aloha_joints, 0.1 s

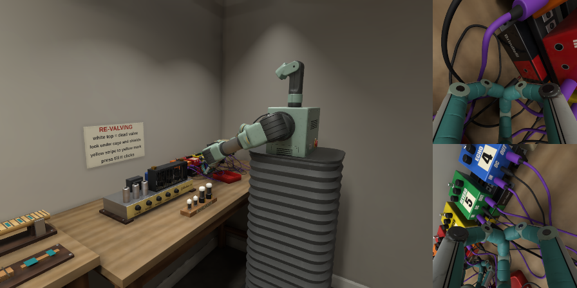R joints 44 53 -43 116 70 -96 -104, 572 -317 121, 63 0 -78, -78 0 -63, 1, tips 0 -8 129, 8 2 134, -8 2 134. L joints 64 -3 -81 71 57 -95 -78, 615 -99 21, 57 -2 -82, 82 -3 57, 0, tips 0 5 129, 8 -5 133, -9 -4 133. Torso joints 423. Base. Camera -266 1106 482, 54 -82 -17, -84 -55 1
[1.108, -0.060, -1.421, 1.243, 0.993, -1.657, -1.360, 0.00, 0.000, 0.005, 0.129, 0.008, -0.005, 0.133, -0.009, -0.004, 0.133, 0.772, 0.928, -0.745, 2.022, 1.224, -1.682, -1.818, 0.01, 0.000, -0.008, 0.129, 0.008, 0.002, 0.134, -0.008, 0.002, 0.134, 0.423, 0.000, 0.000, 0.000]

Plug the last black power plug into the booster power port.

[1.115, -0.062, -1.419, 1.215, 0.980, -1.621, -1.385, 0.00, 0.000, -0.002, 0.125, -0.007, 0.004, 0.119, 0.007, 0.004, 0.119, 0.772, 0.928, -0.745, 2.022, 1.224, -1.683, -1.818, 0.00, 0.000, -0.002, 0.125, -0.010, -0.006, 0.118, 0.009, -0.005, 0.118, 0.423, 0.000, 0.000, 0.000]
